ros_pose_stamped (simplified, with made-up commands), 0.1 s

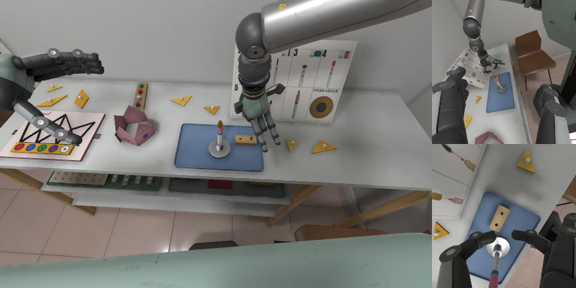R 520 -153 122, 5 -15 -99, -92 -39 1, 24, tips 0 -22 129, 23 101 130, 0 20 130, -23 102 129. L 405 224 362, -4 -93 -36, -90 19 -40, 126, tips 0 76 145, 23 -74 147, 0 -74 147, -23 -74 147. Camera 125 -3 604, 56 -4 -83, -7 -100 0
right_pose: {position: {x: 0.5202, y: -0.1534, z: 0.1221}, orientation: {x: 0.830, y: -0.552, z: 0.064, w: 0.051}}
right_gripper: {position: 0.0241}
right_thumb: {thumb_x: 0.0000, thumb_y: -0.0221, thumb_z: 0.1292}
right_index: {index_x: 0.0230, index_y: 0.1012, index_z: 0.1305}
right_middle: {middle_x: 0.0000, middle_y: 0.0198, middle_z: 0.1303}
right_ring: {ring_x: -0.0230, ring_y: 0.1024, ring_z: 0.1293}
left_pose: {position: {x: 0.4054, y: 0.2239, z: 0.3620}, orientation: {x: 0.425, y: -0.706, z: 0.473, w: 0.312}}
left_gripper: {position: 0.1261}
left_thumb: {thumb_x: 0.0000, thumb_y: 0.0758, thumb_z: 0.1449}
left_index: {index_x: 0.0230, index_y: -0.0741, index_z: 0.1465}
left_middle: {middle_x: 0.0000, middle_y: -0.0741, middle_z: 0.1465}
left_ring: {ring_x: -0.0230, ring_y: -0.0741, ring_z: 0.1465}

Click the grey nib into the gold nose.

right_pose: {position: {x: 0.5217, y: -0.1601, z: 0.1078}, orientation: {x: 0.922, y: -0.375, z: 0.087, w: 0.040}}
right_thumb: {thumb_x: 0.0000, thumb_y: -0.0224, thumb_z: 0.1284}
right_index: {index_x: 0.0230, index_y: 0.1028, index_z: 0.1292}
right_middle: {middle_x: 0.0000, middle_y: 0.0200, middle_z: 0.1296}
right_ring: {ring_x: -0.0230, ring_y: 0.1017, ring_z: 0.1300}
left_pose: {position: {x: 0.4054, y: 0.2237, z: 0.3619}, orientation: {x: 0.425, y: -0.706, z: 0.473, w: 0.312}}
